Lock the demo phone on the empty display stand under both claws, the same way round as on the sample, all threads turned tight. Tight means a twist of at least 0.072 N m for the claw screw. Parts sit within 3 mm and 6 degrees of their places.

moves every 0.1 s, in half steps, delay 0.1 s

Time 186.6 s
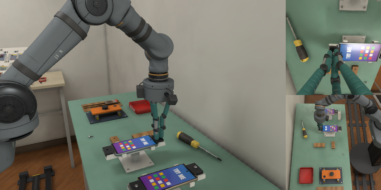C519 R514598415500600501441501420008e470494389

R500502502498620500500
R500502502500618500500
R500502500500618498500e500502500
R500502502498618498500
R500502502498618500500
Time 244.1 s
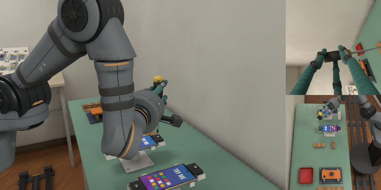C519 R515557414534498594548586485045e479502349

R505496503494500499500
R512496510485500496500
R524510520472498493500
R536530530460498491500
R544544535451496488500
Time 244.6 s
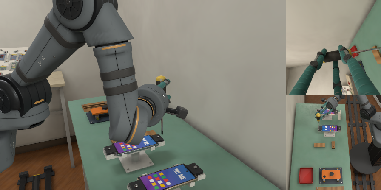C519 R520560418532514594553579470045e475495357

R547552537447494487500
R546558533445492487500
R544560531443490489500
R542562529443486489500
R540566530445482489500
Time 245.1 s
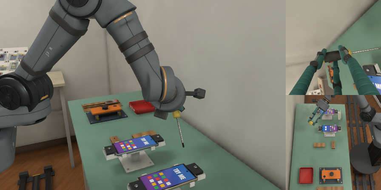C519 R532575427526556579565550443045e473491374

R539568526446480491500
R538568522446478493500
R534568521448476495500
R530570519449476497500
R527570516451474498500
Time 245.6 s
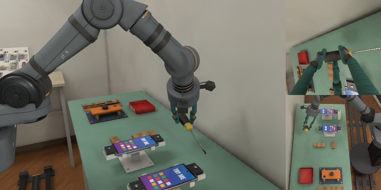C519 R542593433515586549580519442045e480500391

R522568512453474500500
R517564505460476501500
R510554500468480503500
R504538497476486504500
R502524498486492500500
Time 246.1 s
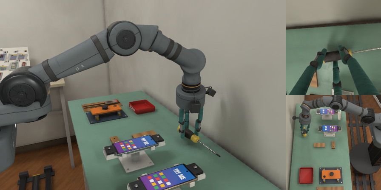C519 R546608435506598520590504456045e488518404

R498518500494496499500
R498518500498498500500
R500516498
R502510498
R500506498
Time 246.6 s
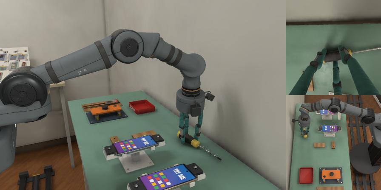C519 R545613435505598517591503458045e489521406

R500504500
hold
R500500500
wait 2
R500500500500500500521
hold
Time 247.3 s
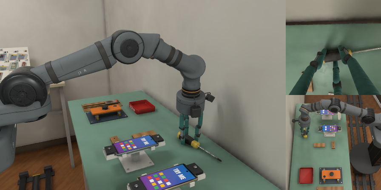C519 R545613435505598517591503458045e489521406

hold
hold
hold
hold
R500492500
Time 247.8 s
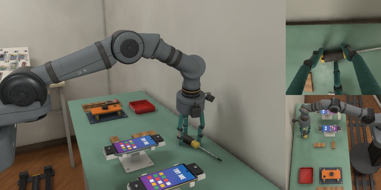C519 R545613435505598517591503458067e489521406

R500474500
R495458497
R485446494
R467434487
R446424479
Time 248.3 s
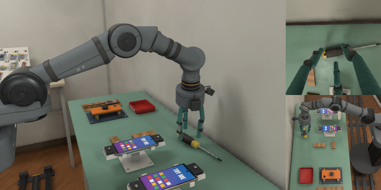C519 R543603434506598517591502458067e484510404

R430420471
R424418468
R437432474
R457454483
R476476490
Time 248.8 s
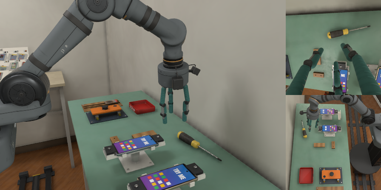C519 R526583427507598518591501458067e468490399

hold
R498498500
hold
hold
hold
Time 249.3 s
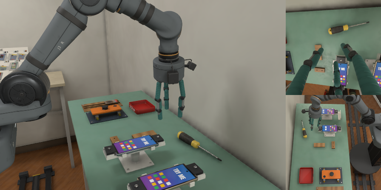C519 R524581427505598517591502458067e467489399

hold
hold
hold
hold
hold
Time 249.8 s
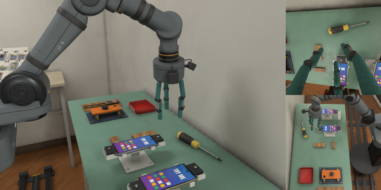C519 R524581427505598517591503458067e467489399

hold
hold
hold
hold
hold
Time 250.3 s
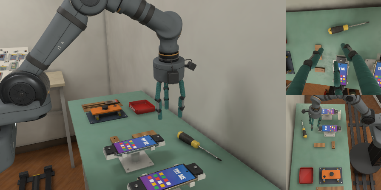C519 R524581427505598517591503458067e467489399

done
